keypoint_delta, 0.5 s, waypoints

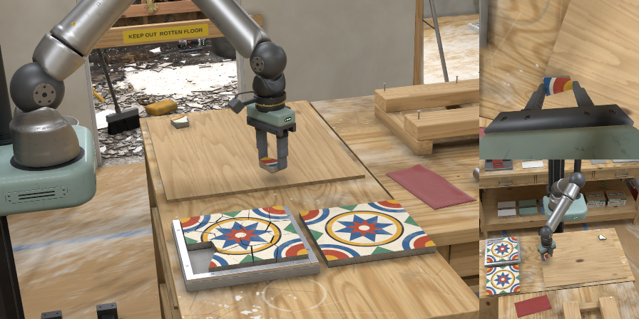R 38 666 1616, 0 100 0, -62 0 79, 54. Base. Camera 723, -2 38 92, 100 5 0

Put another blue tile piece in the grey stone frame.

R451493368514499553481499447 B500500500
